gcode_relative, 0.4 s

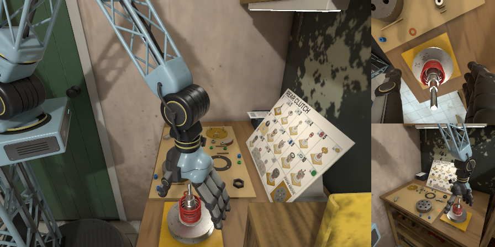R 489 -423 108, 1 0 -100, 64 -77 1, 152, tips 0 -91 177, 30 91 178, 0 89 179, -30 90 178. Camera 329 -831 570, 31 83 -46, 93 -37 -4

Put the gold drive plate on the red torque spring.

G91 G1 X3.5 Y4.8 Z15.6 A0.0 B0.0 C0.0 S144.6
M100 (thumb) 0.0 8.5 -0.5
M100 (index) 0.0 -8.9 0.4
M100 (middle) 0.0 -8.8 0.3
M100 (ring) 0.0 -8.7 0.2
